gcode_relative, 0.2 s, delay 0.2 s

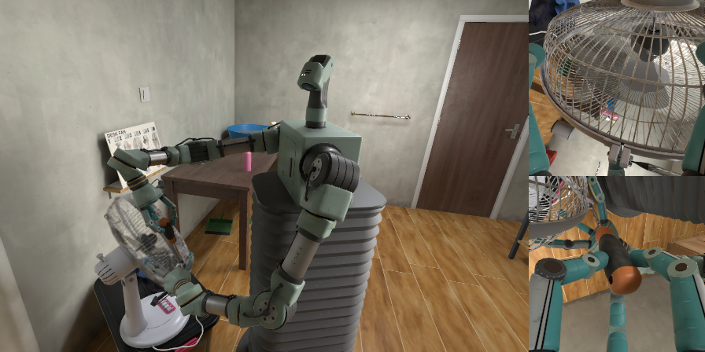R 502 -16 963, -43 11 -89, -54 76 36, 26, tips 0 -19 145, 19 12 146, -18 11 146. L 512 -63 744, 42 -88 -22, 76 21 62, 142, tips 0 89 142, 72 -42 144, -79 -47 140. Base. Camera 326 806 1443, -17 -92 -35, -99 16 4

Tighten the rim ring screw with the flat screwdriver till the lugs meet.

T1 G91 G1 X-1.0 Y0.5 Z0.6 A-2.1 B-2.4 C-9.7 S10.8
